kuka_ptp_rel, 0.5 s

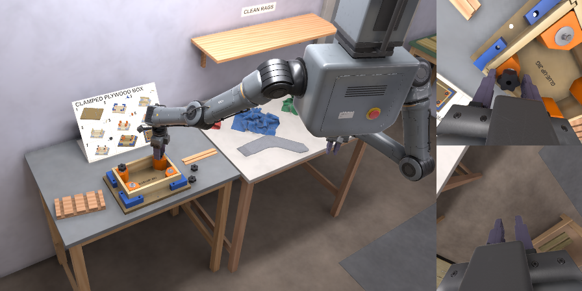R joints -32 12 -18 128 5 -94 30, 231 -180 228, 0 0 -100, -23 -97 0, 22. L joints 25 35 2 31 -52 -49 -94, 439 570 109, 0 0 -100, -88 48 0, 47. Torso joints 748. Base. Camera -1039 721 1420, 74 -21 -64, -21 -97 8

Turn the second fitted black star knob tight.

L: PTP_REL {A1 -3.36, A2 -4.11, A3 12.31, A4 4.73, A5 6.02, A6 -9.13, A7 26.99}
